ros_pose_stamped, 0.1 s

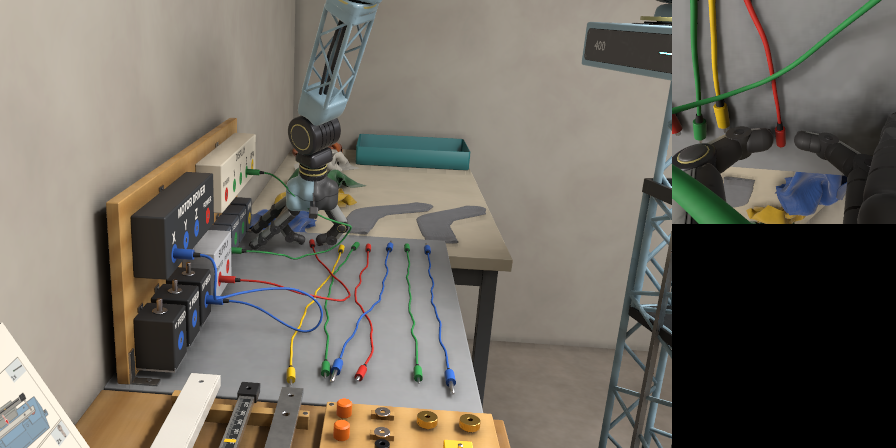R 653 -336 12, -3 -27 -96, 99 -16 1, 23, tips 0 -24 158, 30 123 159, 0 22 160, -30 124 157. Base. Camera 880 1143 529, -18 -94 -30, -98 18 4
pose: {position: {x: 0.6533, y: -0.3359, z: 0.0123}, orientation: {x: 0.755, y: 0.641, z: -0.102, w: 0.093}}
gripper: {position: 0.0231}
thumb: {thumb_x: 0.0000, thumb_y: -0.0244, thumb_z: 0.1581}
index: {index_x: 0.0303, index_y: 0.1227, index_z: 0.1589}
middle: {middle_x: 0.0000, middle_y: 0.0219, middle_z: 0.1600}
ring: {ring_x: -0.0303, ring_y: 0.1243, ring_z: 0.1571}
base: {forward: 0.0000, left: 0.0000, turn_left: 0.000}

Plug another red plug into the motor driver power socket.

pose: {position: {x: 0.6526, y: -0.3356, z: 0.0021}, orientation: {x: 0.744, y: 0.654, z: -0.100, w: 0.094}}
gripper: {position: 0.0234}
thumb: {thumb_x: 0.0000, thumb_y: -0.0249, thumb_z: 0.1580}
index: {index_x: 0.0303, index_y: 0.1248, index_z: 0.1568}
middle: {middle_x: 0.0000, middle_y: 0.0217, middle_z: 0.1598}
ring: {ring_x: -0.0303, ring_y: 0.1242, ring_z: 0.1570}
base: {forward: -0.0001, left: 0.0000, turn_left: 0.000}
